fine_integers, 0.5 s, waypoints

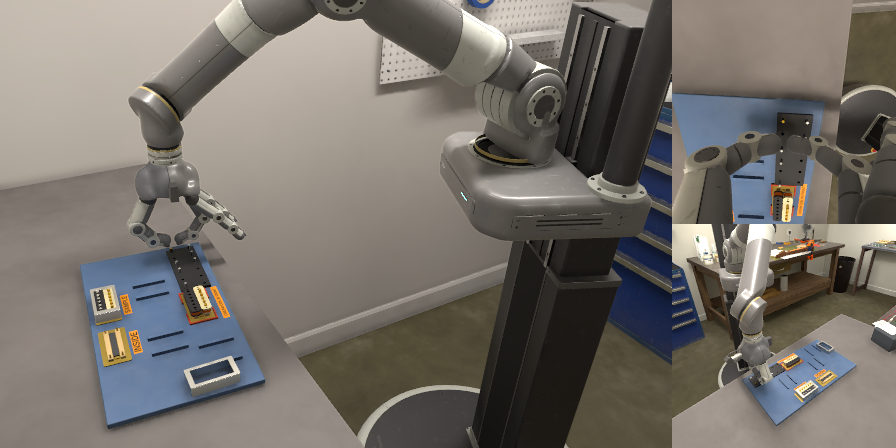R 678 -60 928, 2 1 -100, -95 -30 -2, 6, tips 0 -16 158, 30 124 157, 0 14 160, -30 124 157. Base. Camera 514 965 1566, -13 -85 -51, -99 12 4
67767,-5981,92835,-25219,18469,-188,572,0,-1550,15821,3034,12408,15745,0,1352,16028,-3034,12420,15705,0,0,0

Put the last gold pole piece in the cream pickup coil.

68305,-7443,90959,-25201,18468,-246,587,0,-1579,15835,3034,12362,15796,0,1343,16023,-3034,12450,15672,11,0,-2
